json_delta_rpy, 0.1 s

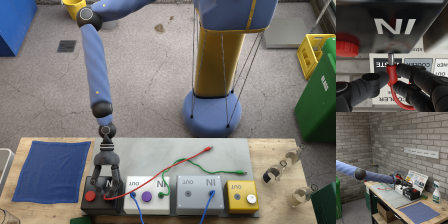R 1014 -667 170, 90 -2 -43, 5 100 5, 7, tips 0 -16 176, 15 15 179, -15 12 179. Base. Camera 1317 -385 1283, -53 -1 -85, 2 100 -2

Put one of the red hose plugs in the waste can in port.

{"arm": {"position": {"x": -3.2, "y": 0.8, "z": -1.3}, "rotation": {"roll": 0.4, "pitch": -3.5, "yaw": -0.4}, "grip": 0.00}}
